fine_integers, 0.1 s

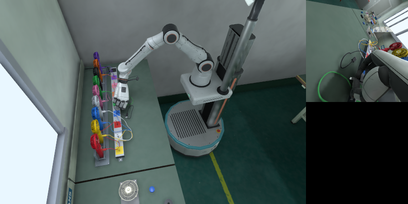R 719 37 20, 37 1 -93, 6 100 4, 0, tips 25 52 155, 26 79 157, 9 62 96, -14 59 86, -30 57 77. Base. Camera 688 956 1137, -15 -62 -77, -97 25 -1
71857,3668,1980,916,27660,386,0,2500,5165,15481,2612,7948,15727,931,6183,9621,-1392,5861,8562,-3049,5680,7750,0,0,0

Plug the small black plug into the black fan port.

72045,3678,1662,915,27639,387,10,2536,5450,15357,2680,7657,15602,927,6190,9644,-1477,5921,8524,-2992,5676,7756,3,15,0
